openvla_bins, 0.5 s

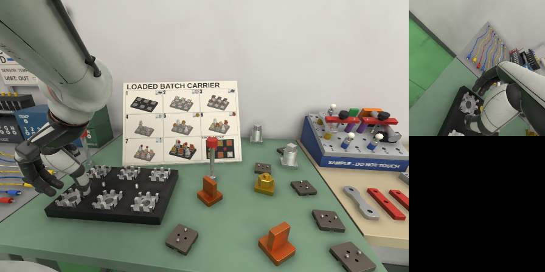R -329 126 463, 4 82 57, -99 -6 16, 62, tips 21 25 177, 33 108 178, 9 108 178, -14 58 91, -30 54 82. Base. Camera 1180, -1 -92 -40

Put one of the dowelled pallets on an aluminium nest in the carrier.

170 48 115 125 143 136 115 128 128 128 128 128 128 128 128 128 128 128 129 128 129 130 128 128 128
